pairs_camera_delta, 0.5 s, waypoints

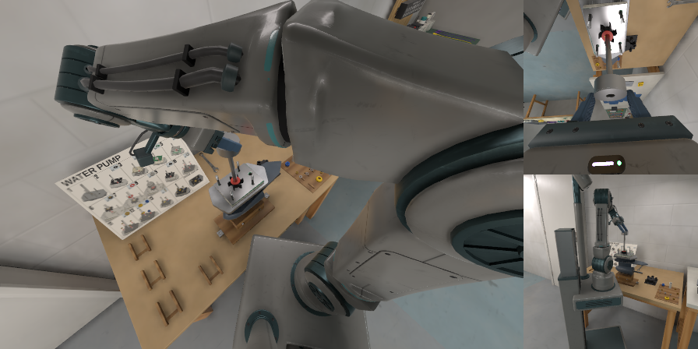R -81 -82 403, 47 8 88, -68 -60 42, 58. Base. Head 9 55. Camera 740, 0 -58 -82

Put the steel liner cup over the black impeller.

position x=+0 y=+57 z=+80 grip=-4 | base forward=+0 left=+0 turn_left=+0.0
